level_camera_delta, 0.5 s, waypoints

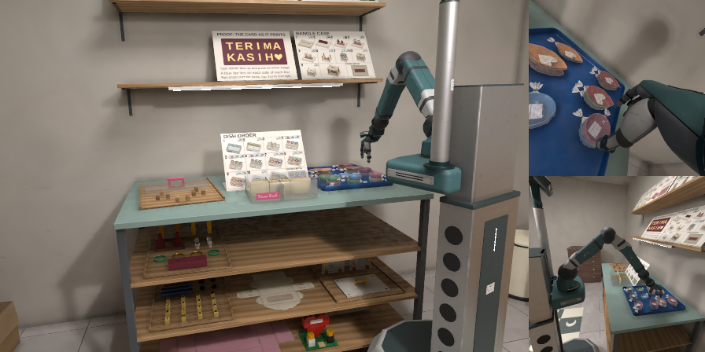R 523 355 1968, -2 100 7, -11 -7 99, 49, tips 15 3 125, 16 91 126, 6 43 75. Base. Camera 466, -1 22 98, 100 3 0

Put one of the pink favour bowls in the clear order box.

R499550499496507505501t500500500i500500500m499500500 B500500500
